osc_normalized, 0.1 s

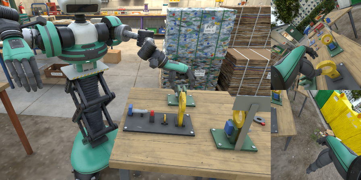R 460 -356 302, 0 0 -100, 100 0 0, 96, tips 15 -12 123, 21 106 124, 4 106 125, -13 107 122, -28 104 102. L 697 142 198, 20 21 -96, -65 -71 -29, 45, tips 15 -17 124, 23 -77 125, 6 -77 126, -10 -40 66, -21 -39 60. Base. Camera 1065 -398 537, -69 53 -49, 62 79 -1

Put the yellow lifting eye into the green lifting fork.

[0.000, 0.000, 0.000, 0.000, 0.000, 0.000, -1.00, 0.000, 0.000, 0.000, 0.000, 0.000, 0.000, 0.000, 0.000, 0.000, 0.000, 0.000, 0.000, 0.000, 0.000, 0.000, 0.006, -0.001, -0.062, -0.006, -0.003, 0.000, 0.26, 0.000, 0.000, 0.000, 0.000, 0.000, 0.000, 0.000, 0.007, 0.003, 0.000, 0.000, 0.000, 0.000, 0.000, 0.000, 0.000, 0.000, 0.000]
